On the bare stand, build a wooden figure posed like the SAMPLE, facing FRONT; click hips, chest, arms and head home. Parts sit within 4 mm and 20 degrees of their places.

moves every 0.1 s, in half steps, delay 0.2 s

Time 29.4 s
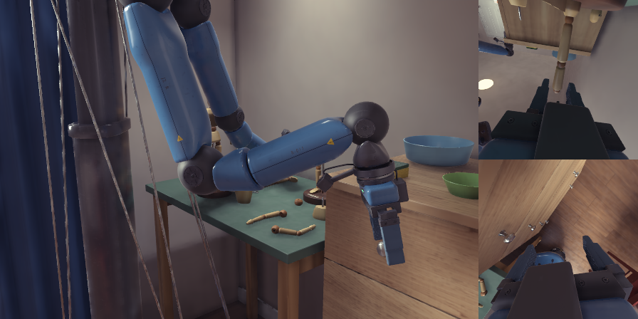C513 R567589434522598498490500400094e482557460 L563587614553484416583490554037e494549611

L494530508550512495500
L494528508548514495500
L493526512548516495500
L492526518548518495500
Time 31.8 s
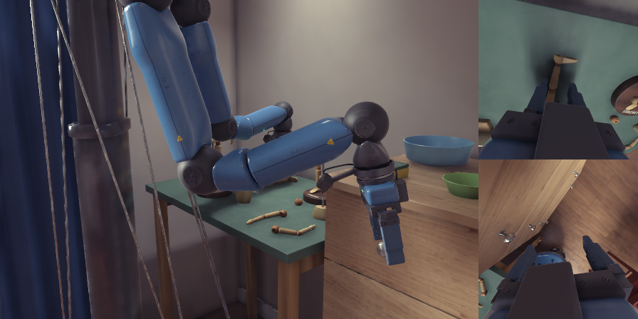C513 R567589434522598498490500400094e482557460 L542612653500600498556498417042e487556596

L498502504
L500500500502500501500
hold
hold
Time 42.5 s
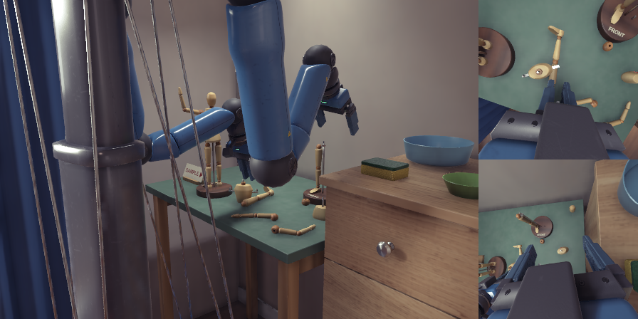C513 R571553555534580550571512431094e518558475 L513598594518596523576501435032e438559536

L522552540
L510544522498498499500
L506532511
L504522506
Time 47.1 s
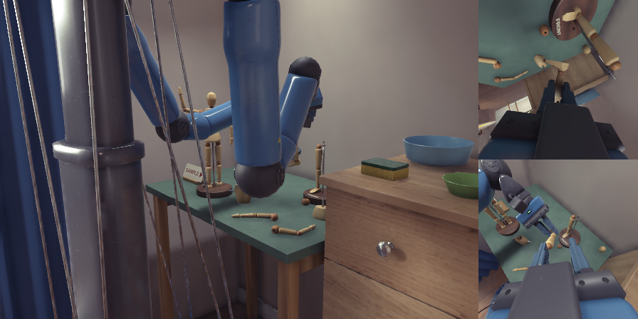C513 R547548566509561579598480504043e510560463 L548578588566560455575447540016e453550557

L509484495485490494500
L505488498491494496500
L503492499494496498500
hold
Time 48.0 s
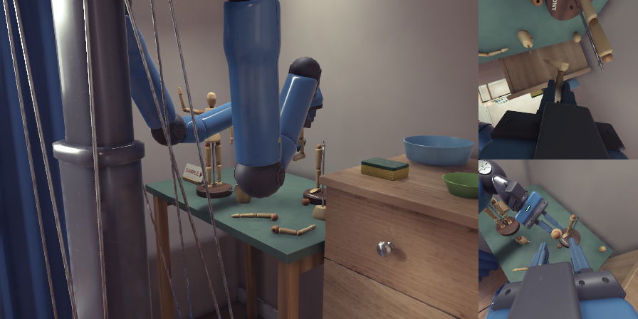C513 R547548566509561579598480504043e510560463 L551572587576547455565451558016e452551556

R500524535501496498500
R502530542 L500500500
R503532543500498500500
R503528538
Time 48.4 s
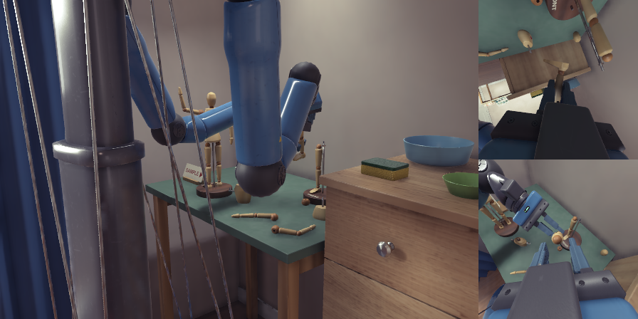C513 R547553573508560579598479506043e511560466 L551572587576547455565451558016e452551556

R503524529
R504516521
R502510516500500500460
R500508511500500500460
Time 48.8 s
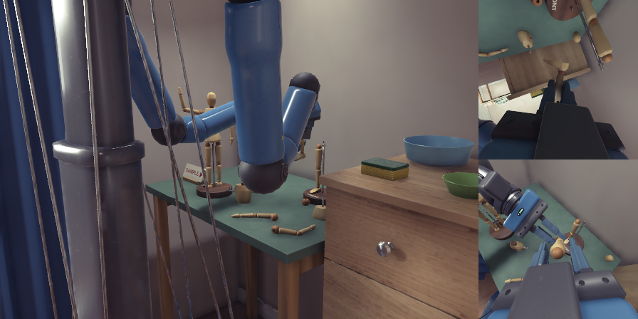C513 R548558580508560579598479506043e513560469 L551572587576547455565451558016e452551556

R499506506500500500460
hold
R500500500500500500463
hold
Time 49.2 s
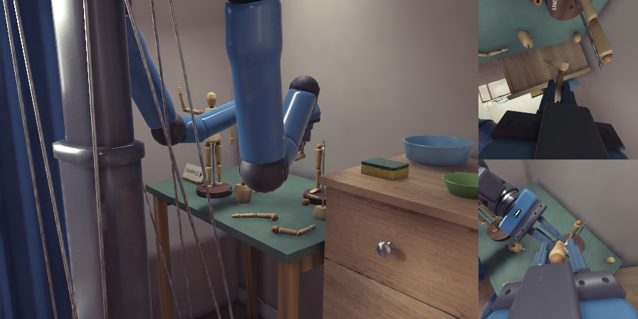C513 R548560582508560579598479506027e513559470 L551572587576547455565451558016e452551556

hold
hold
hold
L500500500500500500518
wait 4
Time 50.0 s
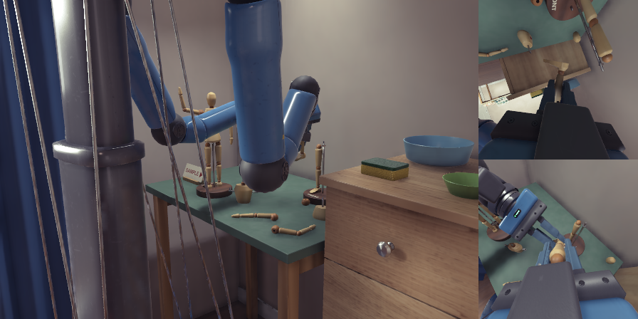C513 R548560582508560579598479506026e513559470 L551572587576547455565451558028e452551556

hold
L492494503
L480486511
R505504504496498498500 L462492508499498502500
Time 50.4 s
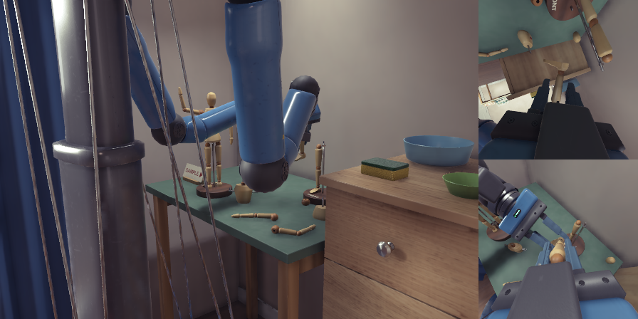C513 R548560582508560579598479506026e513559470 L550572588576547455565451558034e451551556

R517514512489494500500 L444510493499496508500
R533528521480490502500 L444526474
R549542528471486503500 L463538456
R561552535463482504500 L481540453502502496500
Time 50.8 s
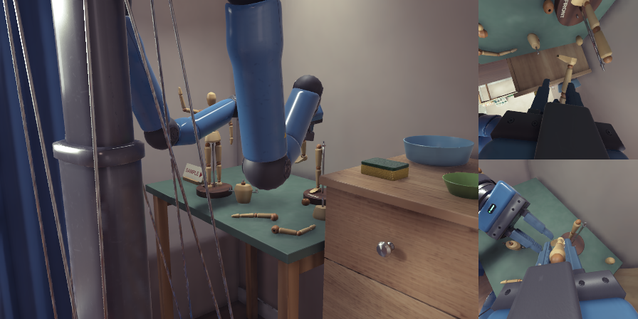C513 R552563584504567574597480512026e517558476 L540573586575550456566453559034e445554551

R570556539459480504500 L494530463501504494500
R571554537457480503500 L500520476500504496500
R564550534460482502500
R553544529466484503500
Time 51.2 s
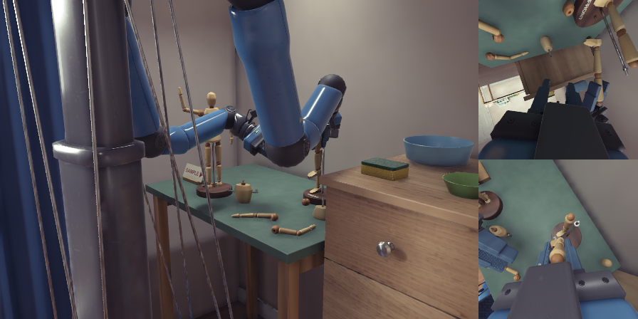C513 R566575592492586551594490532026e531548497 L537580578576548455565451558034e440557544

R535536524475488502500 L498498499
R518528519485492500500
R502520516494498499500
R493514512498500499500
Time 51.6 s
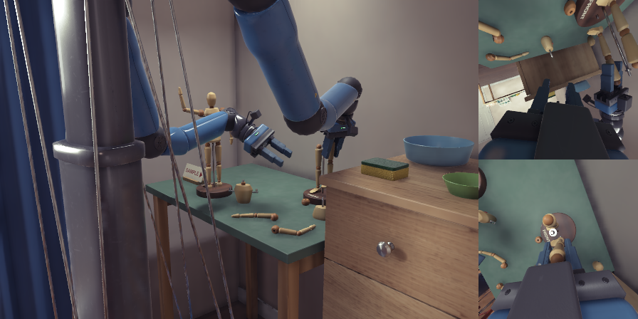C513 R575584598486594532591500542026e541535512 L537580578576548455565451558034e440557544

R492508509
R496504505
R499502502
hold
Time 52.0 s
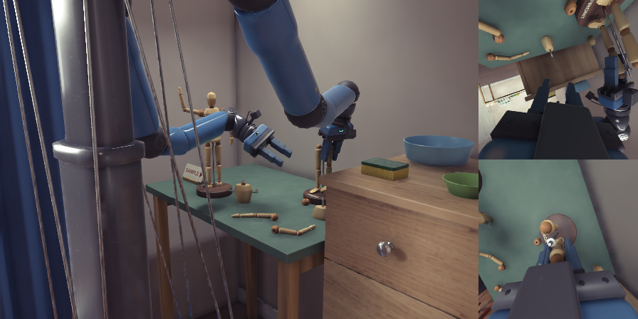C513 R574586601486594531591500542026e541533514 L537580578576548455565451558034e440557544

hold
hold
R498504499
R497508501499500502500
R499508502
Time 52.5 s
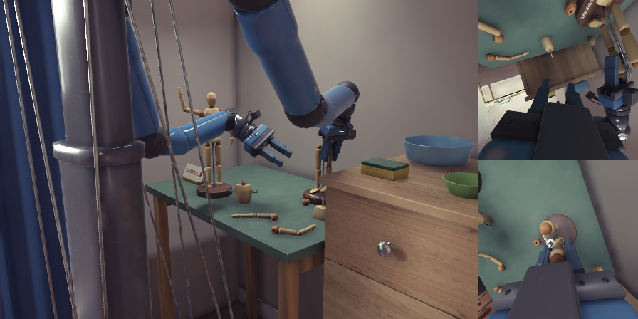C513 R574587601486594531591500542026e541534514 L537580578575548455565451558034e440557544

R502508501
R501508498
R498508499
R500508500
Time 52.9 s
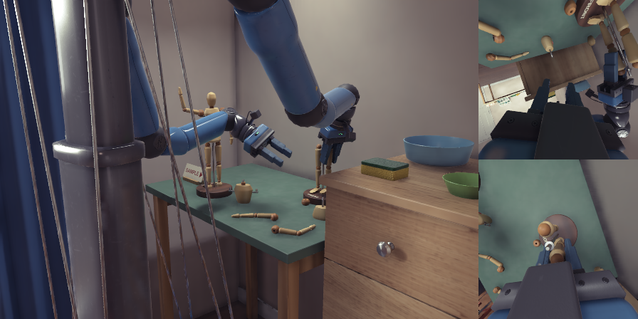C513 R574589601485594531591501542026e541533514 L537580578575548455565451558034e440557544

R500508500
R500508500
R500508500
R501506498
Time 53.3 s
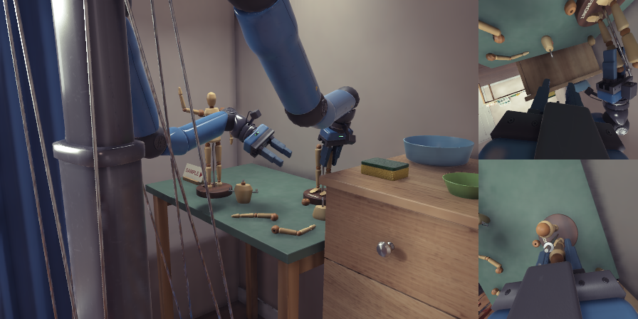C513 R574591601485594531591501542026e541533514 L537580578576548455565451558034e440557544

hold
hold
R502500501500500500500
hold
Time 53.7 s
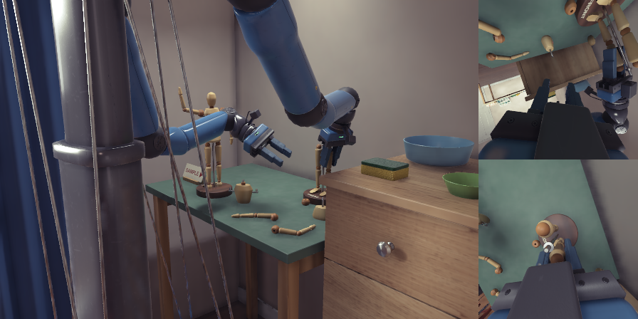C513 R574591601485594531591500542026e541533514 L537580577576548455565451558034e440557544

hold
hold
R500500500500500500510
hold
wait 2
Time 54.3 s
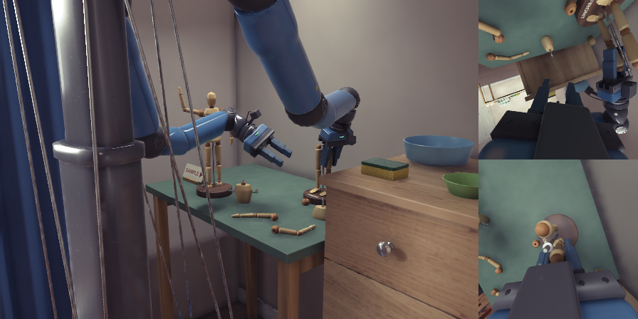C513 R574591601485594531591501542026e542533514 L537580578576548455565451558034e440557544

hold
R500500500
hold
R501486494 L498506499506506501500
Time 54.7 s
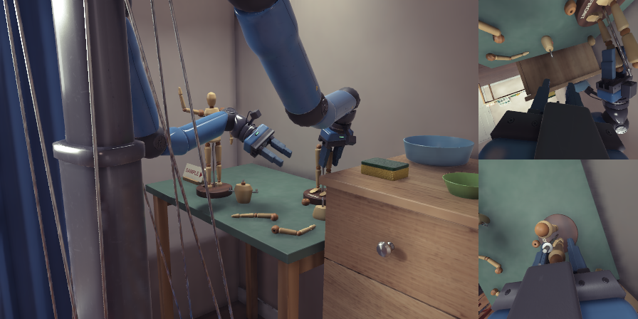C513 R574591601485594531591501542036e542533514 L537580578575548455565451558034e440557544

R504468486 L496516500518516503500
R507444475498498499500 L496524500528524506500
R510420463497496497527 L496530498534528508500
R496456439492484492500 L494534498535530509500
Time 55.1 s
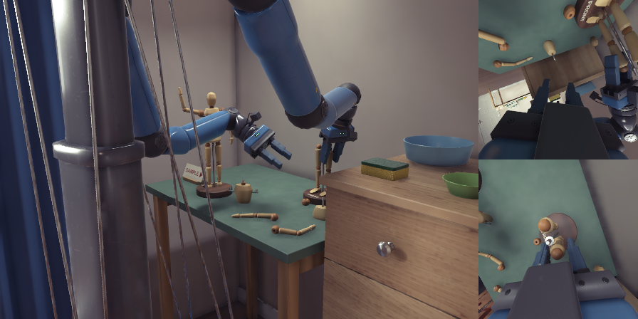C513 R575584598485594531590501543036e541535512 L537583578569555453572446544034e442556546

R474526415484470487500 L494532499538530508500
R464568402478462484500 L495532502538532508500
R460578400477458482500 L495532502536532507500
R463572410479462482500 L495530502534528508500
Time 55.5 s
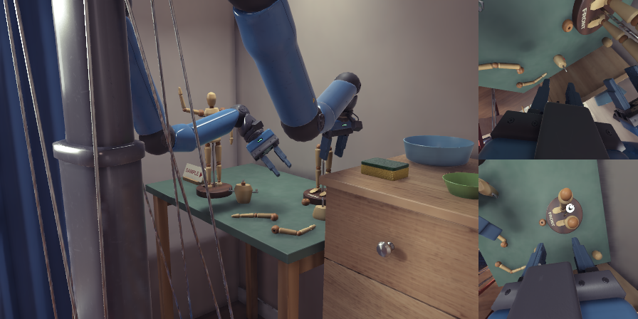C513 R571585581489598518581498559063e536543504 L536591578555572457582443509034e446555548

R468560423482468486500 L495526502530524506500
R477546442487474490500 L497520503524520506500
R486532461490482493500 L497514501517514505500
R491520475493490495500 L497506501510506502500
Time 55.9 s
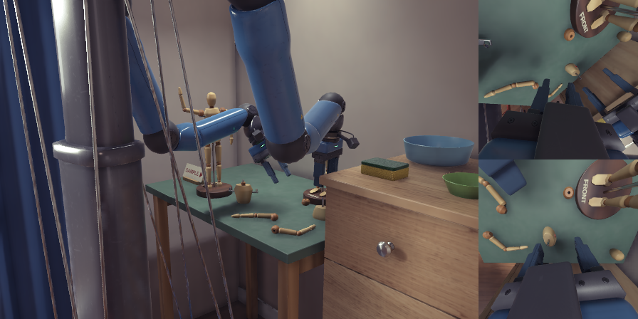C513 R564599564497600504563499578063e527551493 L535597578543583465583448481034e448555547

R494512484497494497500 L500502500
R495506491498496499500 L500500500500500500500
hold
hold
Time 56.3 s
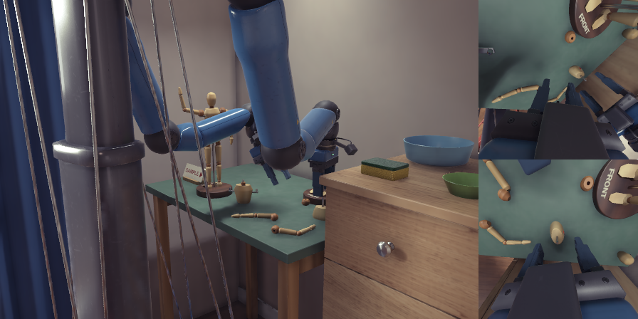C513 R562602560500600500558500582063e525553490 L534598578542585467583450476034e449555547

R500522500
R500544500
R500552500
R499552502
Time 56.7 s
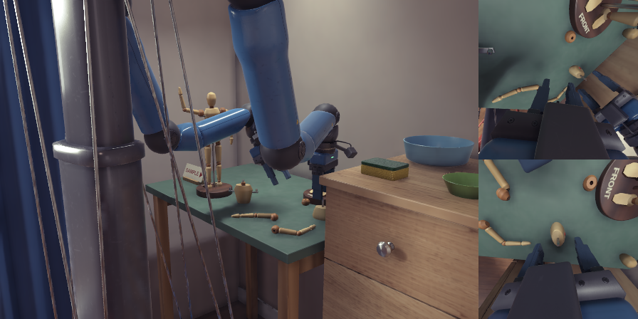C513 R562607560500600500558500582063e525553490 L534598578542585467583450476034e449555547

R500546500
R500536500
R500526500
R498520499500500500460
